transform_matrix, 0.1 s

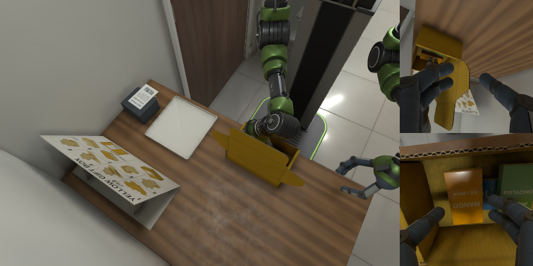R 519 -24 64, 2 0 -100, 1 100 0, 60, tips 0 -39 145, 12 38 147, -12 38 147. L 536 273 199, 30 -58 -75, 89 46 0, 35, tips 0 27 145, 12 -25 146, -12 -26 147. Base. Camera 930 103 979, -34 -32 -88, -55 83 -9
right matrix: -1.000 0.009 0.019 0.519 0.009 1.000 0.000 -0.024 -0.019 0.000 -1.000 0.064; gripper: 0.060; thumb: 0.000 -0.039 0.145; index: 0.012 0.038 0.147; middle: -0.012 0.038 0.147
left matrix: -0.346 0.889 0.300 0.536 0.670 0.458 -0.584 0.273 -0.657 -0.001 -0.754 0.199; gripper: 0.035; thumb: 0.000 0.027 0.145; index: 0.012 -0.025 0.146; middle: -0.012 -0.026 0.147
base: 0.000 0.000 0.000

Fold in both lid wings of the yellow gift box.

right matrix: -0.997 -0.037 0.070 0.518 -0.035 0.999 0.028 -0.023 -0.071 0.026 -0.997 0.106; gripper: 0.061
left matrix: -0.346 0.889 0.300 0.536 0.671 0.458 -0.584 0.273 -0.656 0.000 -0.755 0.199
